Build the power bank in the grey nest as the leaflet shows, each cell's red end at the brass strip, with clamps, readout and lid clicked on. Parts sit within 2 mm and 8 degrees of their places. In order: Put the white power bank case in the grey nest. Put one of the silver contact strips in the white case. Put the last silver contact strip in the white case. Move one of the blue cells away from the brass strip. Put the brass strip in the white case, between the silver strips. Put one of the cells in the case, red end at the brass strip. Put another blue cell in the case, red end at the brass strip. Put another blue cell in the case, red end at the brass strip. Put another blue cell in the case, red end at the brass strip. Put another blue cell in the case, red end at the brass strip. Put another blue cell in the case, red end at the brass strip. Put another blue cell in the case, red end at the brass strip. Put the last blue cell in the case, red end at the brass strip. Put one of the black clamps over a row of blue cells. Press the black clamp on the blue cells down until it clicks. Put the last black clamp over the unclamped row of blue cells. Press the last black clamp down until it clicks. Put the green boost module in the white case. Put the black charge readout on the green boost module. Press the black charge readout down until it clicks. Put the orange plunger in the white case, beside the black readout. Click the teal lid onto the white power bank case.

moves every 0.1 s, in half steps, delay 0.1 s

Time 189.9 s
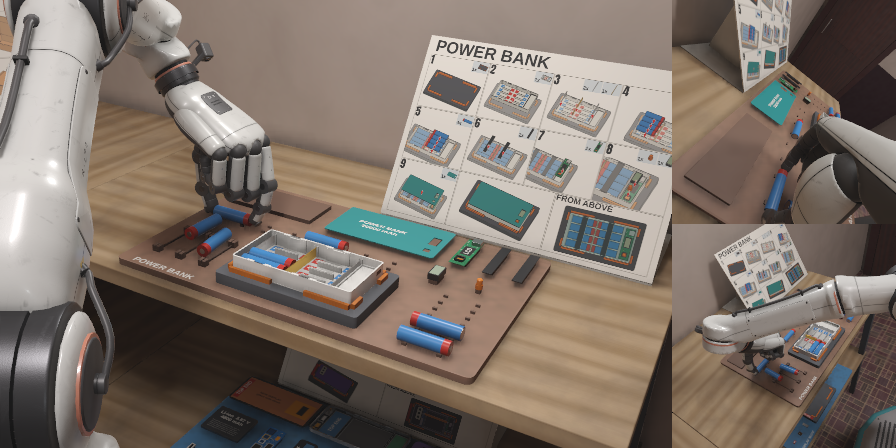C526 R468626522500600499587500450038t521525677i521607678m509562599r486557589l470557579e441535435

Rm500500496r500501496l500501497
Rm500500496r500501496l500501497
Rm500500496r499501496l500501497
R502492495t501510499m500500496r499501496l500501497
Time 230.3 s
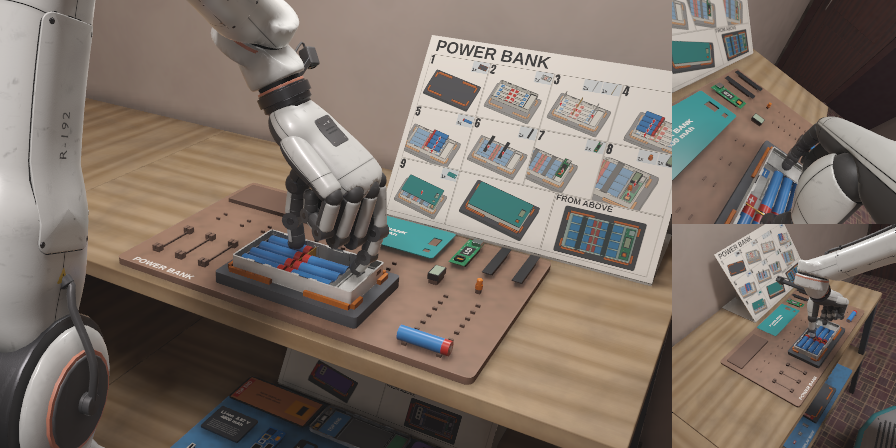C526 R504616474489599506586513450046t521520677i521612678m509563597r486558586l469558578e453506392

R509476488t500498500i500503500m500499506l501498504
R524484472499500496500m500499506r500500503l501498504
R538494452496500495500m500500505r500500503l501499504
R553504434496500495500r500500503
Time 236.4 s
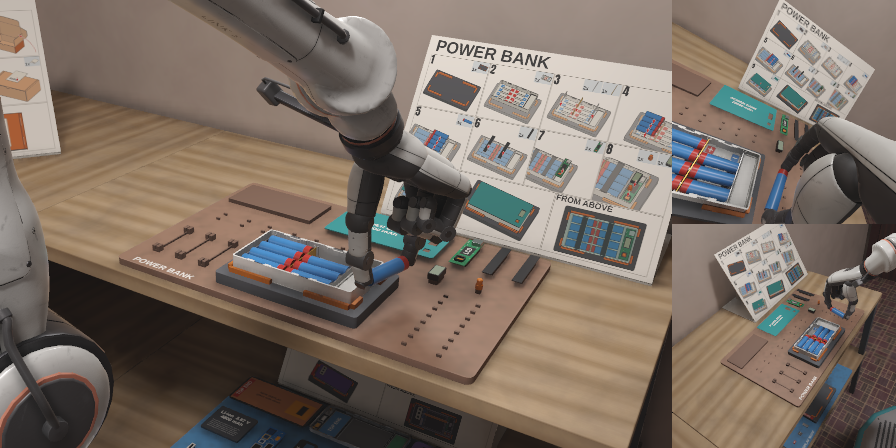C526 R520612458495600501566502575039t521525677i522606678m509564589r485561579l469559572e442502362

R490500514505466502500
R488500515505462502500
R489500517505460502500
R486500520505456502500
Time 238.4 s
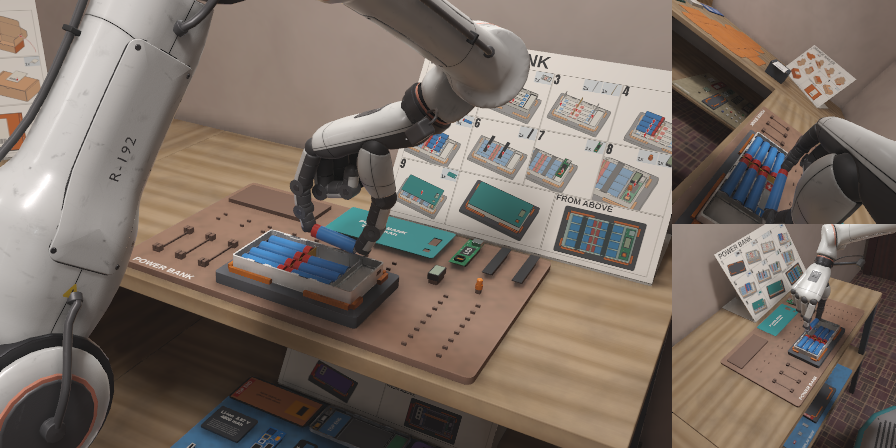C526 R505613481489599505414487549039t521525677i522606678m509564589r485561579l469559572e477514398

hold
R499506496
R499512496499500498500
R499514498
R497512499
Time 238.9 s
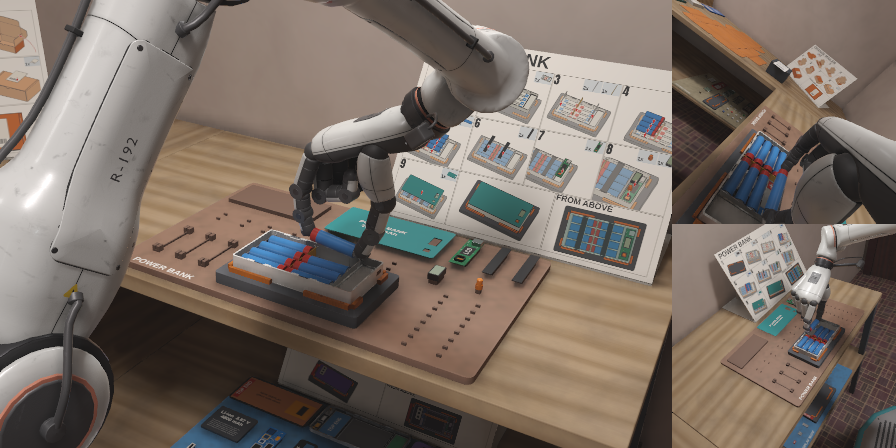C526 R505615480489599505414488549039t521525677i522606678m509564589r485561579l469559572e477514398

R499510498
R501506497
R503502497
R503502497
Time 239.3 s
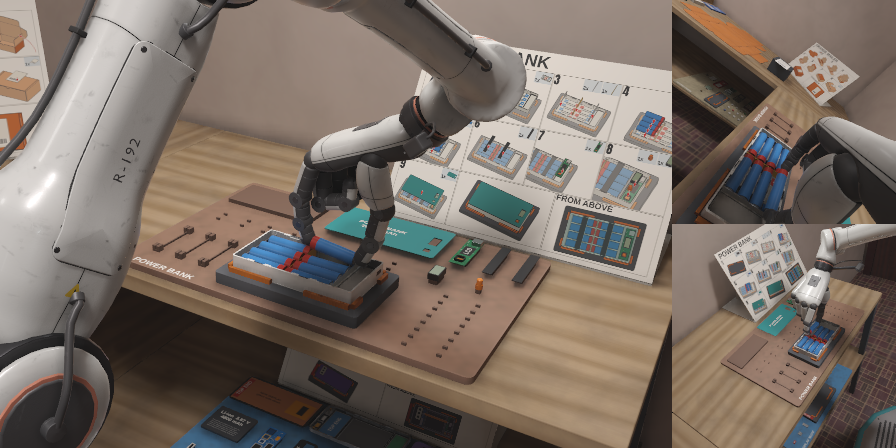C526 R505618480489599505414488549039t521525677i522606678m509564589r485561579l469559572e478515399

hold
R501498497t500507499i500493499
R501498496t500502500i500498500
Rt500499500i500501500
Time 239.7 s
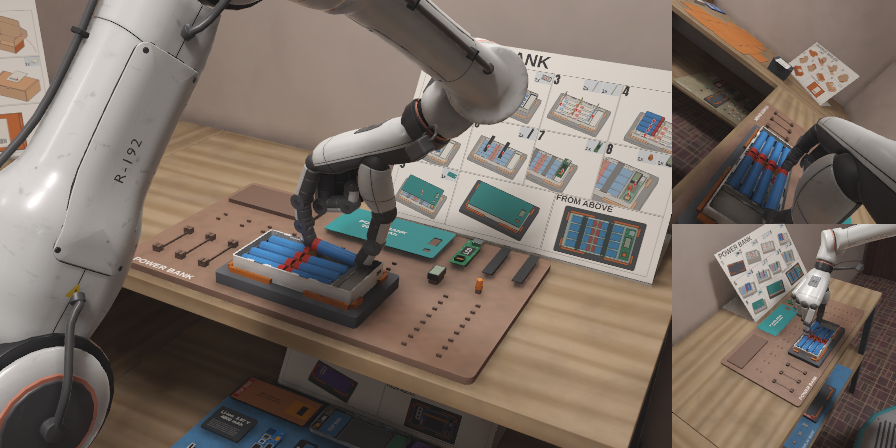C526 R506618480489599505414488549039t521525677i521607678m509564589r485561579l469559572e478515399

Rt500498500
Rt500497500i500501500
Rt500497500i500501500
Rt500496500i500503500
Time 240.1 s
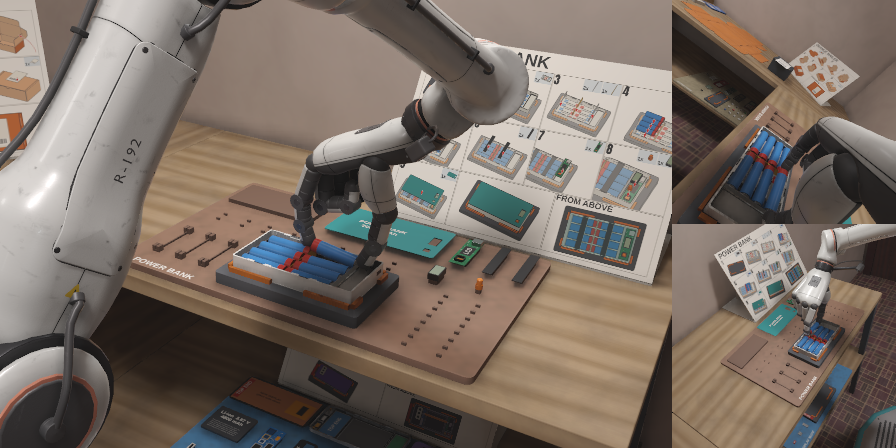C526 R506618480489599505414488549043t521523677i521609678m509564589r485561579l469559572e478515399

Rt500498500m500499504r500499502l500499502
Rm500499508r501495505l500500505
Rm500499508r500499507l501499506
Rm500500509r500499505l502496506
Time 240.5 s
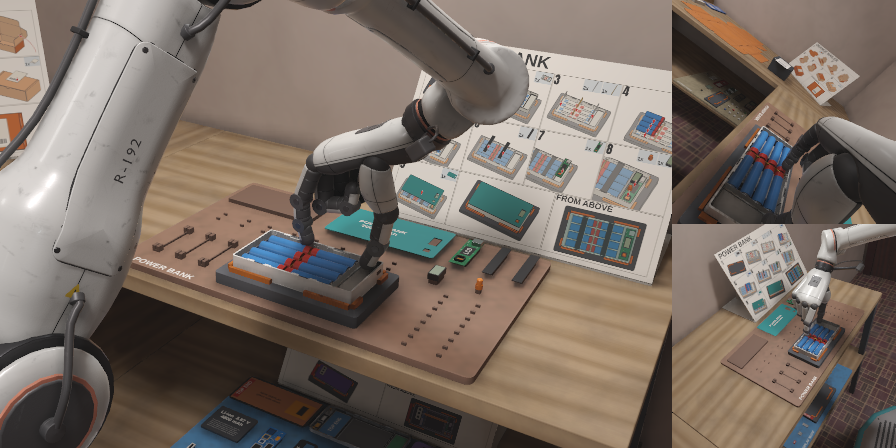C526 R506618480489599505414488549046t521520677i521612678m509563595r486558583l468559576e478515399

Rm500499508r500500503l502497505
Rm500499507r500501505l501498504
Rr500501505
Rr500500503l500500503
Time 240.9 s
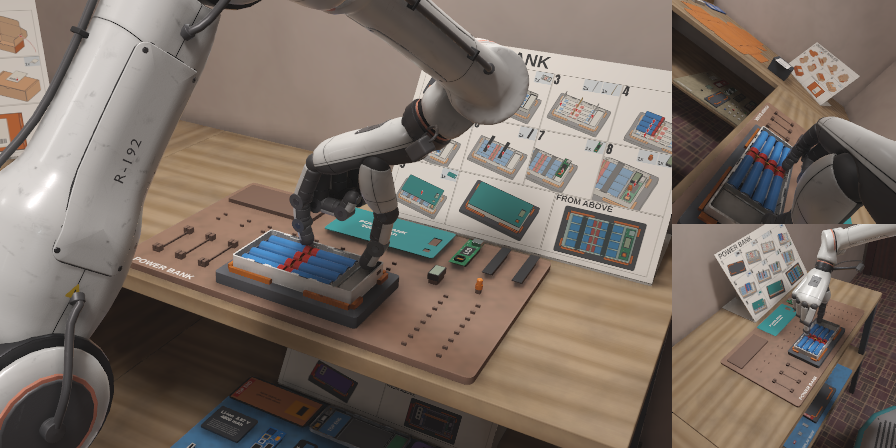C526 R506618480489599505414488549045t521520677i521612678m509562605r486559590l470555582e478515399

R499496498r500499502
R499486498r500499502
R500476500500502500500
R507470502501506502500r500499501
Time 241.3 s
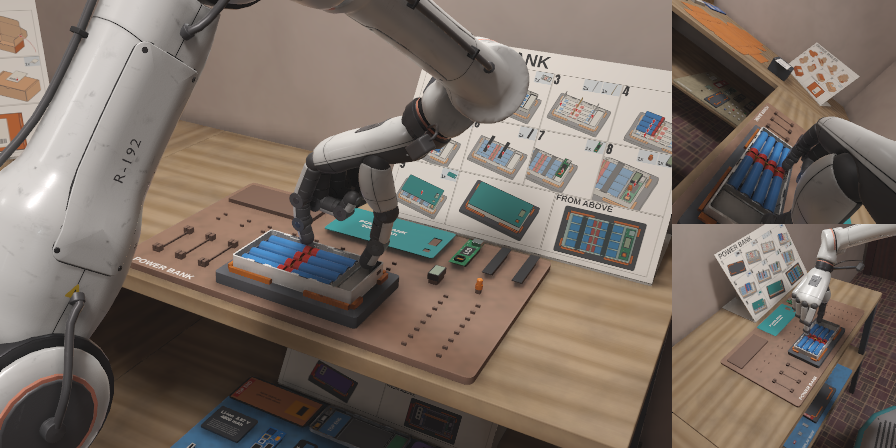C526 R506616480489599505414488549045t521520677i521612678m509562605r486558593l469555585e477514398

R518470502501514502500
R536480506499528504500
R553494511498542507500
R573504514495556510500
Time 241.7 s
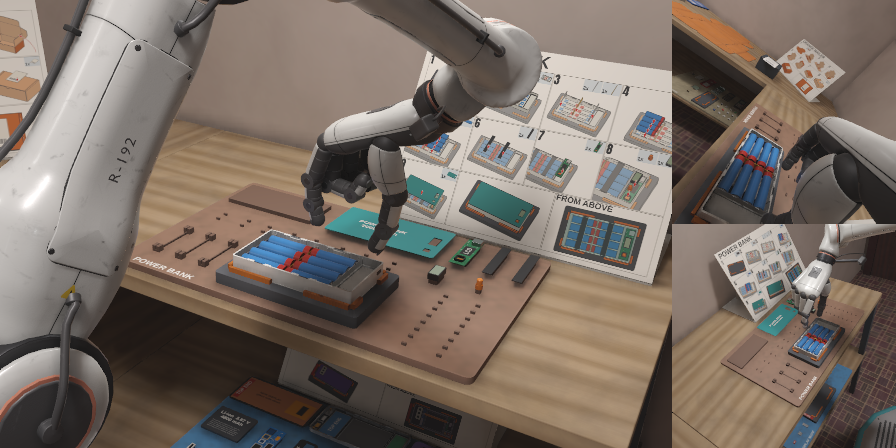C526 R512611482487599506423486562045t521520677i521612678m509562605r486557594l469555585e479514396

R585508518496568512500
R595510521496574512500t500501500
R595512521494574513500
R597514521492576513500
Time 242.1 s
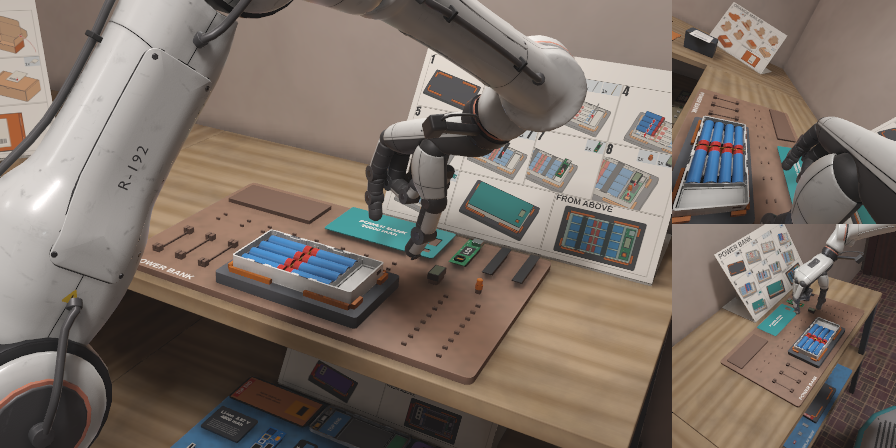C526 R530613486480598508464485592045t521520677i521612678m509562605r486557594l469555585e484516395

R595514521491574512500
R594514519491574510500
R590514521491570510500
R576512517491560510500
